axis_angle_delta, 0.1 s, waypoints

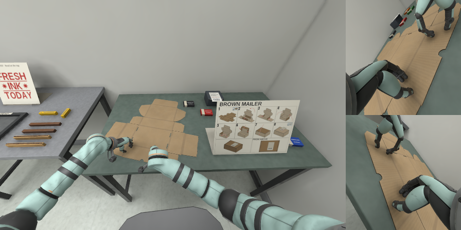R 420 52 16, 3 -1 -100, 98 18 3, 23, tips 17 22 104, 18 58 105, 3 58 105. L 487 208 16, 4 -1 -100, -77 64 -3, 25, tips 12 -20 105, 18 -57 105, 4 -58 105. Base. Head -5 42. Camera 103 -8 648, 70 -7 -71, -10 -100 1

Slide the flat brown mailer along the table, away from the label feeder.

right position: 0.2 -0.4 4.1; rotation: -0.68 -0.45 -0.57 0.2; gripper: 3.1; thumb: -0.2 -0.6 0.1; index: 0.0 0.0 0.0; middle: 0.0 0.0 0.1
left position: 0.2 0.2 4.5; rotation: 0.47 -0.26 -0.84 0.1; gripper: 3.2; thumb: -0.1 0.4 0.0; index: 0.0 -0.1 0.0; middle: 0.0 0.0 0.1
